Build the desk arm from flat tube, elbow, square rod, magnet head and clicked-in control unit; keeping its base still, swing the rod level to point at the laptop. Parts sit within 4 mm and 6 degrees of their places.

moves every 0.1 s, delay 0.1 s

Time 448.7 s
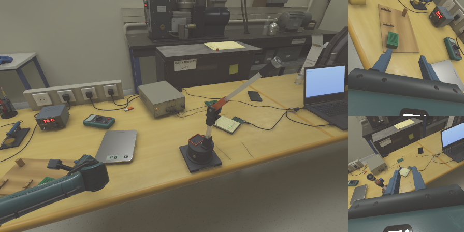C535 R599513335505538592600500495029e637541245 L403621344420549535533486593066e392579276 E503534

L467523498490493506500
L477519502496497502500
L488511502
hold
hold
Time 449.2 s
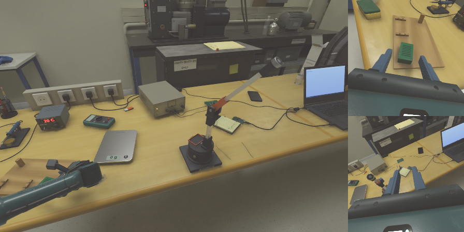C535 R599513335505538592600500495029e637541245 L390630343414547521524501597066e393580276 E503534

hold
L494506502
L487511504
L484513505500499500500
L486512504
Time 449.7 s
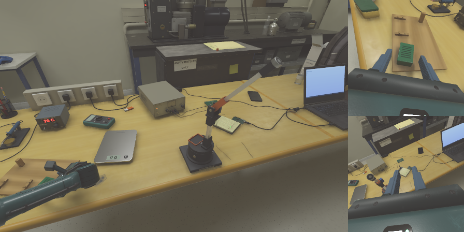C535 R599513335505538592600500495029e637541245 L385634345414547520523500597066e393581276 E503534

L492507502
hold
hold
L500500500500500500460
L500500500500500500460
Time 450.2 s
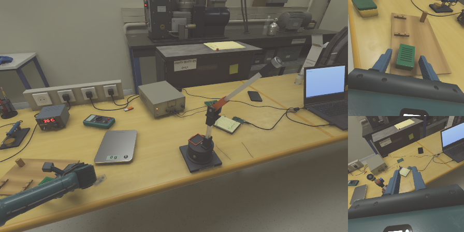C535 R599513335505538592600500495029e637541245 L383635345414547520523500597062e393581276 E503534

L500500500500500500460
L500500500500500500460
L500500500500500500460
L500500500500500500490
L500500500500500500490
L500500500500500500490
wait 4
L500486501e494491501
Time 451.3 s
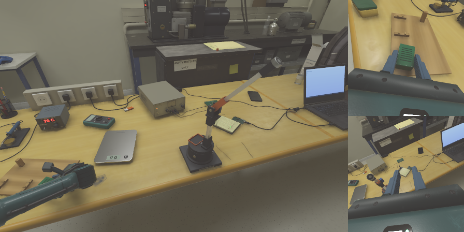C535 R599513335505538592600500495029e637541245 L383635345414547520523500597039e393581276 E503534

L502471503502501500500
L510466510508505499500
L521471517515510499500
L529477525520514499500
L536484529523518499500
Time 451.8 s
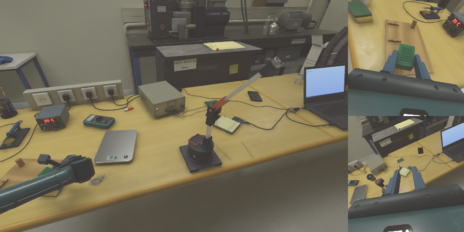C535 R599512335505538592600500495029e637541245 L389622350417544536533485593039e390576276 E503534

L540487529524520499500
L543486528524521498500
L545485528523522498500
L547484526522523499500
L550483524520524500500
